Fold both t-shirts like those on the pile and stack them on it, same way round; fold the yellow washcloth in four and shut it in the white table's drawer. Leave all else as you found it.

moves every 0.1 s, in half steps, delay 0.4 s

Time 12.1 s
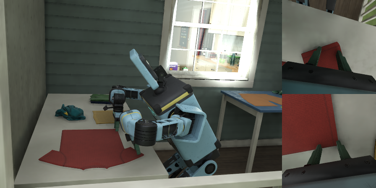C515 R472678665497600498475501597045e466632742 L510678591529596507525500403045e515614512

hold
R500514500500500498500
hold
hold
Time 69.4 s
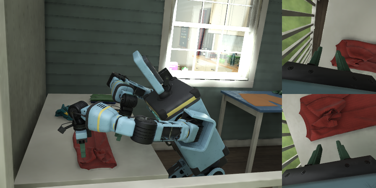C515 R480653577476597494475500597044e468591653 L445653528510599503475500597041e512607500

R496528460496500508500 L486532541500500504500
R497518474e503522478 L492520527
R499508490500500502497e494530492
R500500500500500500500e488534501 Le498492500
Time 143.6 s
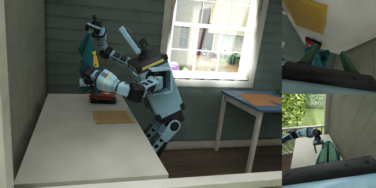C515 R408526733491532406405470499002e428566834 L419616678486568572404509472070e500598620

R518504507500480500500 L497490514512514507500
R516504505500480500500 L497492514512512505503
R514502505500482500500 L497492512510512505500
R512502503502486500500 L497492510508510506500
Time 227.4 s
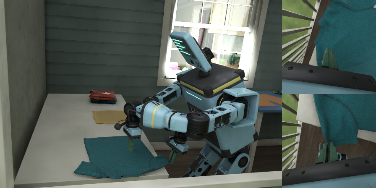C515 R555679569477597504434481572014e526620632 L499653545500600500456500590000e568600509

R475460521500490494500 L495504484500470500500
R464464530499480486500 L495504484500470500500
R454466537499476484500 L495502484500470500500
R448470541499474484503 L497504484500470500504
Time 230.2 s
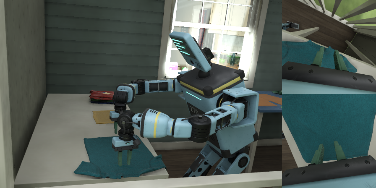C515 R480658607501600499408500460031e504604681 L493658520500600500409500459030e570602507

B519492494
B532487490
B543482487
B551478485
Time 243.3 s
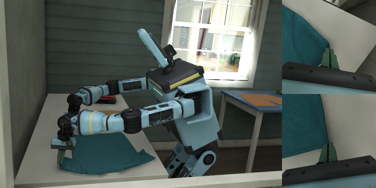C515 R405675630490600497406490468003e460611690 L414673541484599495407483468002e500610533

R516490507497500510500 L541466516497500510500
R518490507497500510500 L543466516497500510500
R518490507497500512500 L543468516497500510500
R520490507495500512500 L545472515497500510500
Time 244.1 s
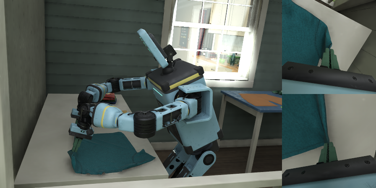C515 R412670633474596492409473469003e461610706 L431658546469595490410468469002e514604511

R520500507495500512500e508498528 L549496517497500512500
R520500507495500512500 L549502517497500512500
R520502507495500514500 L549508517495500510500
R521506509495500514500 L549514517495500510500
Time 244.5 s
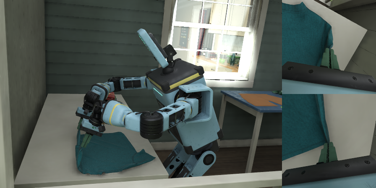C515 R416668634465593489412463470003e462610713 L441654550461591487414459470002e521602505

R520508507497500512500 L547518515495500512500
R518508507497500512500 L545522515497500512500
R518508507495500512500 L545526515497500510500
R518510507495500512500 L545530515495500510500e510518497
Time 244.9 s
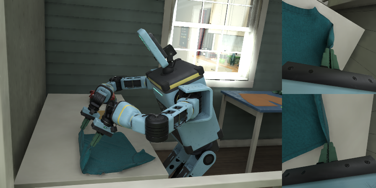C515 R421668636455588485416453472003e464610719 L452654554453587485418450472002e526603501

R518510507497500512500 L543532516495500510500
R518512507497500512500 L541534514497500510500
R516512505497500512500 L537534514497500510500
R516512505497500510500 L537534514497500510500
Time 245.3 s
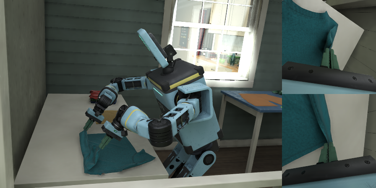C515 R425670637447583482421444474003e467613723 L462659557446582482422443473002e530608499

R514512505497500510500 L535532514497500510500
R512512505496500508500 L533530512496500508500
R512512505496500508500 L531530510496500506500
R512508505496500508500 L529528508498500506500
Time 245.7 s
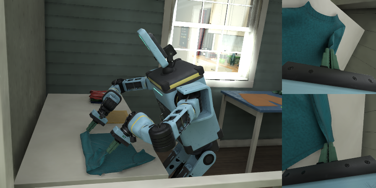C515 R429672639440577480427437475003e469616726 L471666560439577480427436475002e532613499

R510506503498500506500 L520520507498500506500
R504502500
hold
L500500500
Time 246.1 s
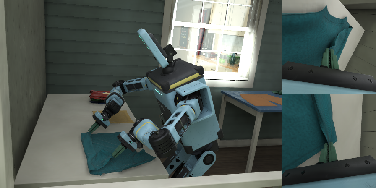C515 R432674640435573478431431477003e471620728 L479672563435572478431431477002e533620500

hold
hold
hold
hold
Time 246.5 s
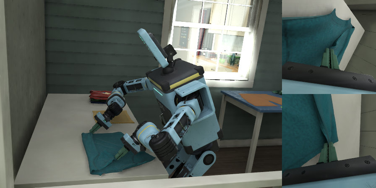C515 R433675640433571477433429478003e472621728 L481675563433571477433429477002e534623501

hold
R502500500500500500506 L502500500500500500510
R502500502500500500512 L502500502500500500513
R504500502 L504500502
R506500504 L506500502e496496498
R516498505504500492500e494486500 L516498505504500492500
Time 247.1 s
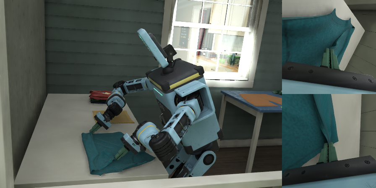C515 R433675640433571477433429477003e472621728 L481675563433571477433429477003e534623501

R525494509507500484503e492480500 L525494509505500484503
R529490508507500480500e494482502 L529492510507500480500
R531494510507500480500e496484504 L529494510507500480500
R523486509507500478500 L521488509507500478500
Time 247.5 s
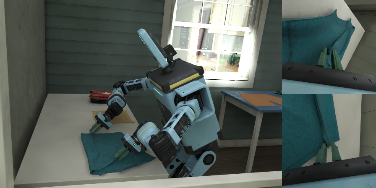C515 R434676641433571478432430477015e472621729 L483675564433571478433430477015e534623501

R515480509509500475504 L514482507508500473505
R510478507510500473500 L514478507510500473500
R512478505508500473500 L518478505510500473500
R512476505508500473500 L518476505508500473500
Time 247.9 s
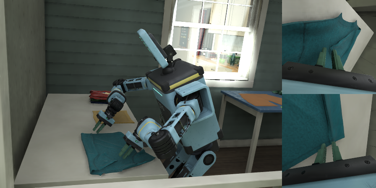C515 R441674643445581481423442474018e470617729 L489673566445581481423442474018e533620500

R512476507508500473505 L516476507508500473504
R512476507510500471500 L515478509508500473500
R512474507510500471500 L516478507508500473500
R514474505508500473500 L516476507510500473500
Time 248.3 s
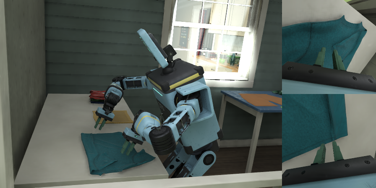C515 R443669644461591487413459471022e469612728 L492669567462592487413460470023e532615499

R514474507508500473504 L516476507510500473504
R512476507508500473500 L516476507508500473500
R510476505509500475500 L514476507509500475500e492480500
R508486504505500486500 L508484504505500484500
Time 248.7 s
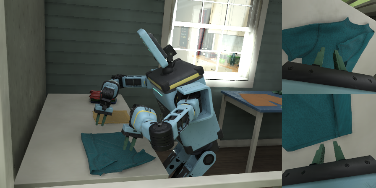C515 R446663646481598494407480469027e467607726 L496663569481598493407480469027e531611499

hold
hold
R498500500
B499500500
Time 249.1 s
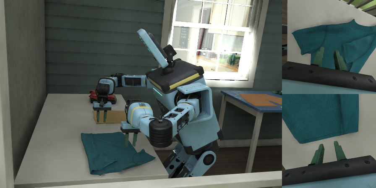C515 R448658647499600500405499468031e465605723 L499658570499600500405499468031e530607499

B491500500
B477500501
R506496502500500500500 B462499502
B450499503
B445499503
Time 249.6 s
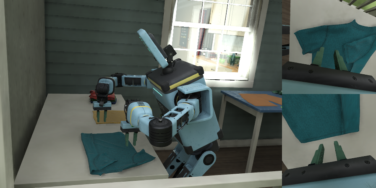C515 R449658647500600500405500468031e465604723 L499658570500600500405500468031e530606499

B446499502
B453499502
B465499502
B480499501
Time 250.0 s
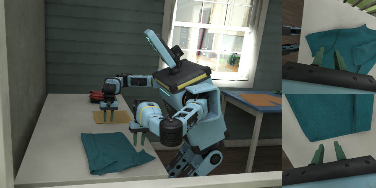C515 R462658650500600500405500468031e478604726 L513658574500600500405500468031e544606503

hold
hold
hold
hold
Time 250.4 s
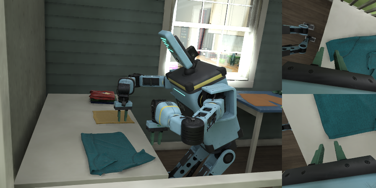C515 R483657655500600500406500467031e497604731 L534658579500600500406500467031e565606508

hold
hold
hold
R498522500 L498522500
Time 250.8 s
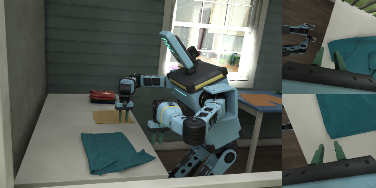C515 R483658656500600500406500467031e499604732 L534658579500600500406500467031e566606508

R498544500 L496544502
R498556500 L496556504500502500500
R498554498500502500503 L494554504
R500552498 L494550502
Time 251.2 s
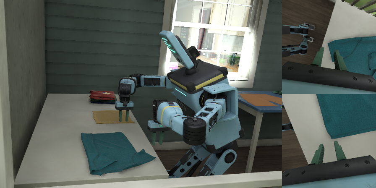C515 R483658656500600500406500467031e499604732 L535658579500600500406500467031e566606508

R498546498 L496546502
R498540500 L498540502
R500534500 L498534502
R500530500 L500528500
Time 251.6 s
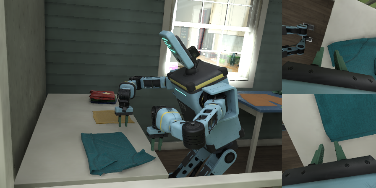C515 R483668656500600500405500468034e499610731 L534669580500600500405500468031e566612510

R500524500500500500493 L500526500500500500495
R498514500 L498514498
R494508498500500500488 L496506498500500500493
R494508498 L494506498
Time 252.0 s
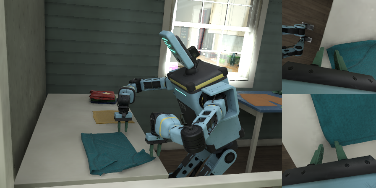C515 R483677655500600500405500468034e500614730 L533677581500600500405500468031e567617511

R494506498500500498493 L494506498502500498493
R492506498 L492506496
R494508498500500500495 L494506496500500498496
R492508498 L492506496
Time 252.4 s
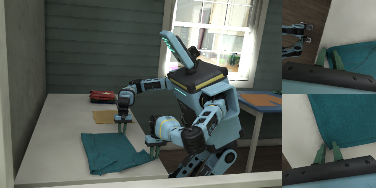C515 R482680655500600500405500468021e500615730 L533680580499600500405499468020e567618511

R494506498502500498497 L494506496500500500497
R492508498 L492506496500500500500
R492508498500500500504 L494506496500500498504
R494506500500500500495e498494498 L494506496500500498495
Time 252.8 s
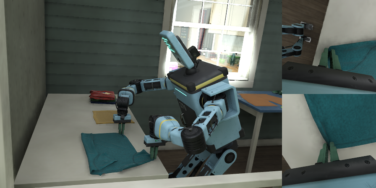C515 R481680655500600499405499468007e500615729 L531680580500600500405500468008e567618511

hold
R498508500
hold
R500502500 L500500498
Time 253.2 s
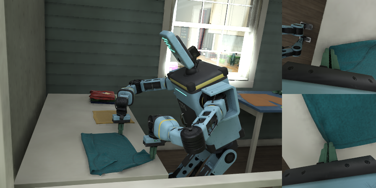C515 R480680654500600500405500468003e500615728 L530680580500600500405500468003e566618511

R500492500 L500492498
R498484500 L500482498
R500476500 L500476500e496482496
R500480502 L500482500
L500492500500500500500
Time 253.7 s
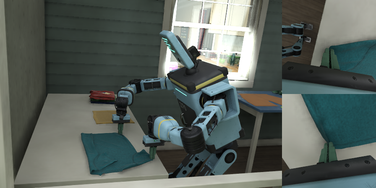C515 R479680654500600500405500468002e499614728 L530680580500600500405500468002e566618511

hold
hold
hold
R498496498502500496500 L490488497502500498500
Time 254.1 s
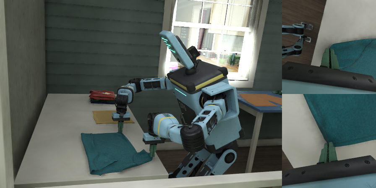C515 R479676654500600500405500468002e499613729 L530676579500600500405500468002e566615511

R494492496502500492500 L478476493502500494500
R488490495504500492500 L471470490502500492500
R488490497504500492500 L467468490504500492500
R488488495503500490500 L465466488504500492500
